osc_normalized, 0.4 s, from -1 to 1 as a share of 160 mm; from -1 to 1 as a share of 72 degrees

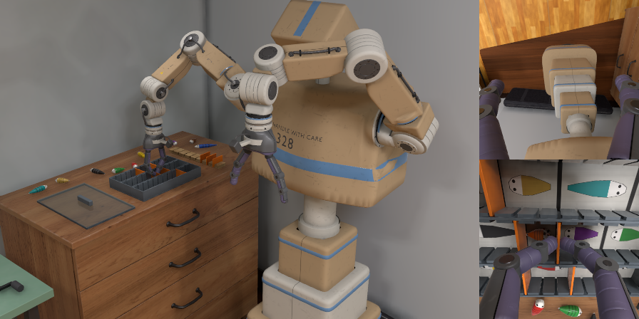R 107 -625 39, 3 0 -100, 100 1 3, 0, tips 0 -9 146, 0 7 146. L 401 81 294, 0 0 -100, 0 -100 0, 126, tips 0 75 146, 0 -74 147. Base. Camera 1336 832 856, -70 -60 -38, -65 76 0

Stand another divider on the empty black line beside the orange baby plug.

[-0.001, 0.000, 0.120, 0.000, 0.000, 0.000, 0.86, 0.000, -0.027, -0.001, 0.000, 0.035, 0.001, 0.000, 0.000, 0.000, 0.000, 0.000, 0.000, -1.00, 0.000, 0.000, 0.000, 0.000, 0.000, 0.000, 0.000, 0.000, 0.000]
